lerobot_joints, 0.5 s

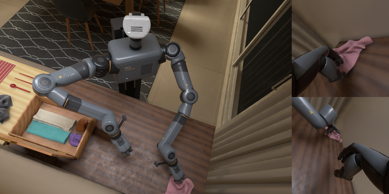R joints 91 93 -111 138 44 -39 68, 504 -192 994, 1 0 -100, 94 33 0, 34, tips 16 22 123, 26 72 124, 6 72 124, -15 72 121. L joints 66 22 -84 58 28 -60 93, 743 54 849, 13 4 -99, -94 -30 -14, 27, tips 17 -25 124, 25 -68 125, 6 -69 125, -15 -69 121. Torso joints 682. Base. Camera 721 -223 2074, -41 21 -89, 31 95 8
{"right_j1.pos": 91.1, "right_j2.pos": 93.2, "right_j3.pos": -110.5, "right_j4.pos": 138.3, "right_j5.pos": 44.2, "right_j6.pos": -39.3, "right_j7.pos": 67.7, "right_grip.pos": 35, "right_thumb_x.pos": 16.5, "right_thumb_y.pos": 21.6, "right_thumb_z.pos": 123.4, "right_index_x.pos": 25.8, "right_index_y.pos": 71.9, "right_index_z.pos": 124.4, "right_middle_x.pos": 5.6, "right_middle_y.pos": 71.6, "right_middle_z.pos": 124.4, "right_ring_x.pos": -14.8, "right_ring_y.pos": 71.9, "right_ring_z.pos": 121.3, "left_j1.pos": 65.6, "left_j2.pos": 21.5, "left_j3.pos": -83.9, "left_j4.pos": 58.4, "left_j5.pos": 27.6, "left_j6.pos": -59.5, "left_j7.pos": 92.9, "left_grip.pos": 28, "left_thumb_x.pos": 17.0, "left_thumb_y.pos": -24.8, "left_thumb_z.pos": 123.6, "left_index_x.pos": 25.5, "left_index_y.pos": -68.3, "left_index_z.pos": 124.7, "left_middle_x.pos": 5.6, "left_middle_y.pos": -68.9, "left_middle_z.pos": 124.5, "left_ring_x.pos": -14.5, "left_ring_y.pos": -68.7, "left_ring_z.pos": 121.3, "t1.pos": 681.9, "forward.pos": 0.0, "left.pos": 0.0, "turn_left.pos": 0.0}

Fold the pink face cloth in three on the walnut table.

{"right_j1.pos": 91.1, "right_j2.pos": 93.2, "right_j3.pos": -110.5, "right_j4.pos": 138.3, "right_j5.pos": 44.2, "right_j6.pos": -39.3, "right_j7.pos": 67.8, "right_grip.pos": 35, "right_thumb_x.pos": 16.6, "right_thumb_y.pos": 21.4, "right_thumb_z.pos": 123.4, "right_index_x.pos": 26.2, "right_index_y.pos": 72.0, "right_index_z.pos": 124.4, "right_middle_x.pos": 5.6, "right_middle_y.pos": 71.7, "right_middle_z.pos": 124.4, "right_ring_x.pos": -15.3, "right_ring_y.pos": 72.0, "right_ring_z.pos": 121.3, "left_j1.pos": 64.7, "left_j2.pos": 17.0, "left_j3.pos": -85.3, "left_j4.pos": 50.2, "left_j5.pos": 26.3, "left_j6.pos": -55.2, "left_j7.pos": 93.4, "left_grip.pos": 29, "left_thumb_x.pos": 17.0, "left_thumb_y.pos": -24.8, "left_thumb_z.pos": 123.6, "left_index_x.pos": 25.6, "left_index_y.pos": -68.3, "left_index_z.pos": 124.8, "left_middle_x.pos": 5.6, "left_middle_y.pos": -69.5, "left_middle_z.pos": 124.5, "left_ring_x.pos": -14.7, "left_ring_y.pos": -68.6, "left_ring_z.pos": 121.4, "t1.pos": 681.9, "forward.pos": 0.0, "left.pos": 0.0, "turn_left.pos": 0.0}
